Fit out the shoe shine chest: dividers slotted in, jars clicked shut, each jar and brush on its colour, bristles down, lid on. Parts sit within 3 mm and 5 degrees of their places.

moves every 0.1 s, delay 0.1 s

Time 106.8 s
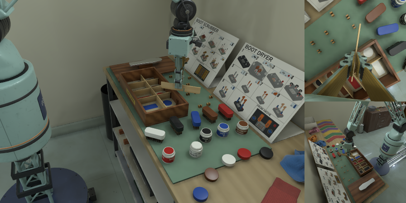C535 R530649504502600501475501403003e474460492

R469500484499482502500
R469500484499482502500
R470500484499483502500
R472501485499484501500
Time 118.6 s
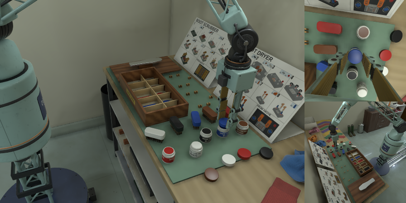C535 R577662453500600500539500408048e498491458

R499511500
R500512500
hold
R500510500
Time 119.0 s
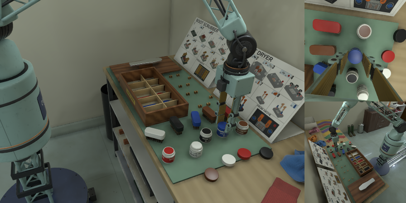C535 R577665453500600500539500408049e499492458

hold
hold
R499499500
R498487501
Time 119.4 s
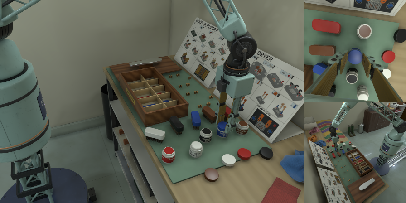C535 R577665453500600500539500408048e499492458

R492470507
R484460516
R475465525
R468475531
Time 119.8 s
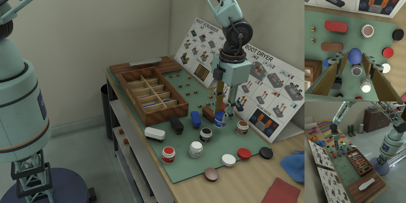C535 R570651459502600500539499408048e490478462

R465482536
R463486537
R463491537
R462494537
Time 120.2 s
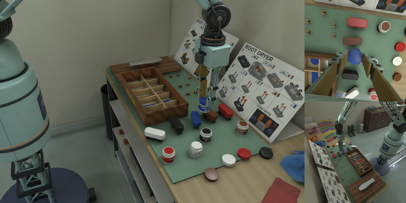C535 R554645475502600499539498408048e481466473

R462495537
R462496538
R462497538
R462499537
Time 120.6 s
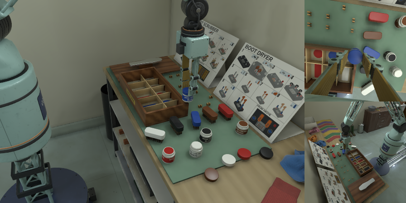C535 R537643491502600499539499408048e474459484

R463499537
R464500535
R472500527
R482500518
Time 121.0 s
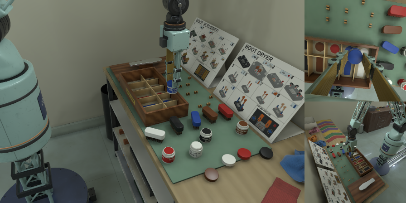C535 R523643506502600499539498408048e467454494

R491500509
hold
hold
hold
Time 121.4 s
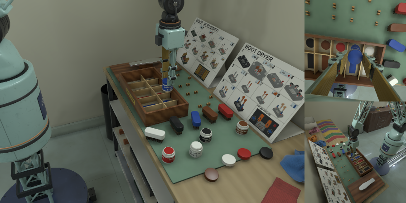C535 R520643508500600500539500408048e467454495

hold
R501508500
R501518500
R501530500
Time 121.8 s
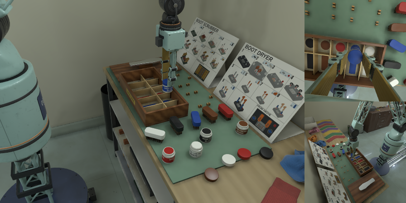C535 R521647508500600500539500408048e470457495

R500535500
R501532501
R500523500
R499513500
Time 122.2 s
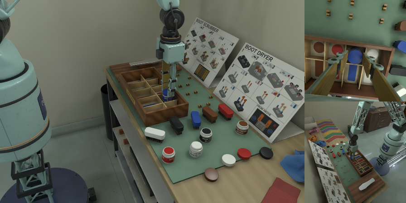C535 R521660508500600500539500408048e478466497

R500508500
R500503500
hold
hold
R500500500500500500510
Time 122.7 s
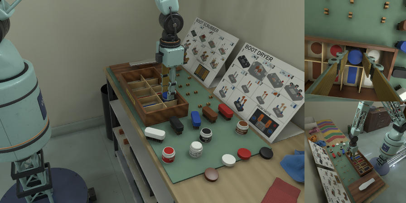C535 R521663508500600500539500408048e479468498

R500500500500500500507
hold
hold
hold
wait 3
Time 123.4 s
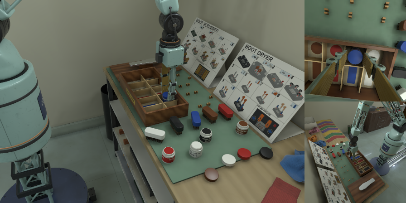C535 R521663508500600500539500408055e479468498

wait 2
R500489500
R501477498
R507470486500503500500
R515473473500506501500
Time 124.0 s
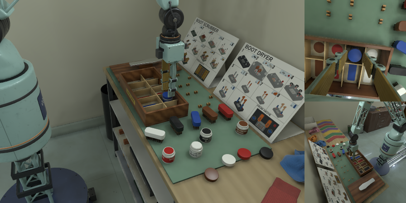C535 R522654506501600500537500407056e475462495

R522482460500508501500
R525492454500509500500
R527499451500510500500
R527500451500510500500
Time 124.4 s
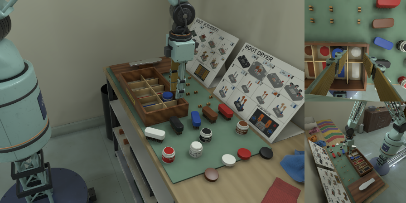C535 R533649487500600501525501403056e476461480

R527500452499509500500
R527501451498509499500
R527501452498509499500
R526500452499509499500
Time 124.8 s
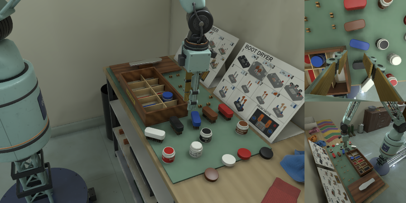C535 R544649466499600501511501401056e481466466

R527500451499510499500
R527500451498510499500
R527501452498509499500
R527503452498509499500
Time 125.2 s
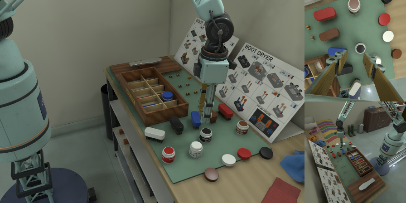C535 R556649445499600502496501400055e485472452

R527504451498509498500
R526507453498509498500
R525512454499509499500
R523518458499509499500
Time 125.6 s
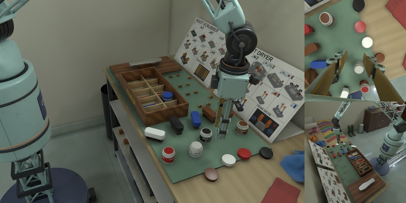C535 R567652424498600502482501402056e490482439

R516521472498507498500
R508520486498504498500
R504512496498502498500
hold
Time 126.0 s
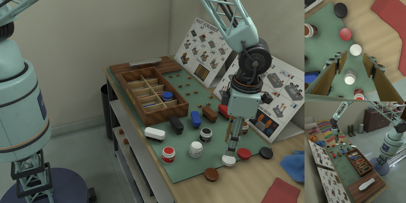C535 R572660415499600501475501403056e494490434

R499500501
hold
hold
hold
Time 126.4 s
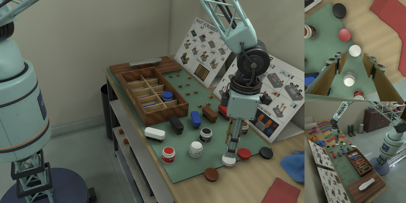C535 R572660415500600500475500403056e494489434

R500499501
hold
hold
R501500500
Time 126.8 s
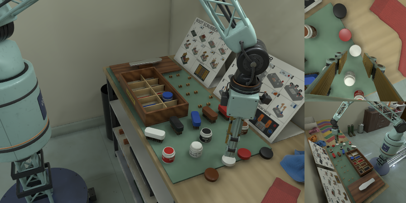C535 R572660416500600500475500403056e494489435

hold
hold
R500507501500500500509
R500515501
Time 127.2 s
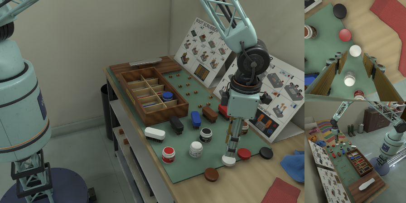C535 R572660416500600500475500403056e494490435

R500525500
R499528500
R500524500
R500517500
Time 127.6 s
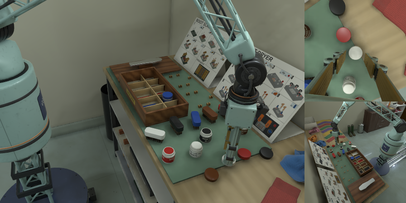C535 R572671416499600500475500403065e498497434

R500508500
hold
hold
R500500500500500500460
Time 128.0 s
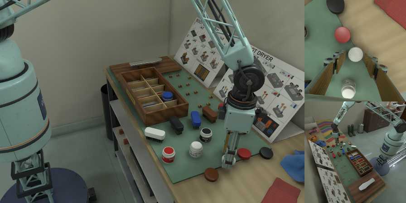C535 R572673416500600500475500403065e498499433

R500500500500500500460
R500500500500500500460
R500500500500500500460
R500500500500500500460
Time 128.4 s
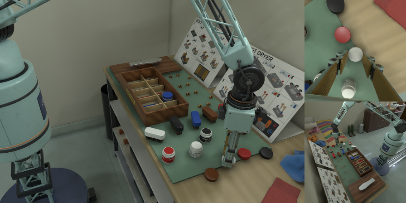C535 R572673416500600500475500403049e498499433

R500500500500500500490
R500500500500500500490
R500500500500500500490
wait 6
R500501500
hold
hold
R500493500
R499483500
R493471502
R486465504
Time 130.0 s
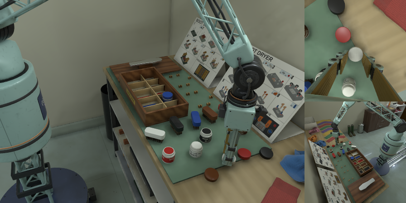C535 R572669416500600500475500403048e495493434

R475469508
R467476512
R462485513
R462491513
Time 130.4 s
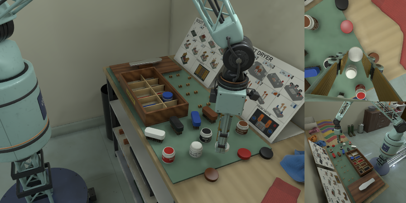C535 R560656420502600500475500403048e487477437

R470497510
R481499507
R491500503
R498501501
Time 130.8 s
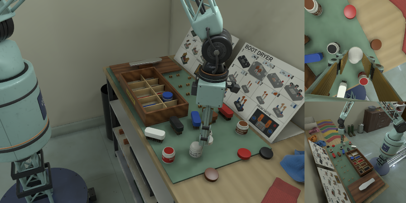C535 R549655424501600500475500403048e483472439

R500501500
hold
R499500500
R491503502
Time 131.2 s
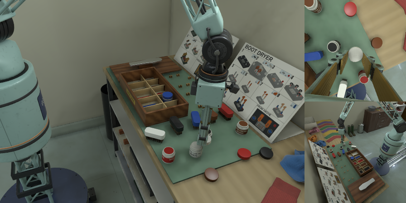C535 R548655424500600500475500403048e483473438

R484506505
R486514504
R492521502
R496522501
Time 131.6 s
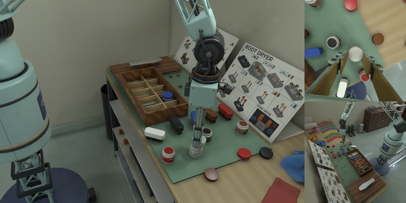C535 R543659425500600500475500403048e485474438

R498515501
R500510500
R500512500
hold
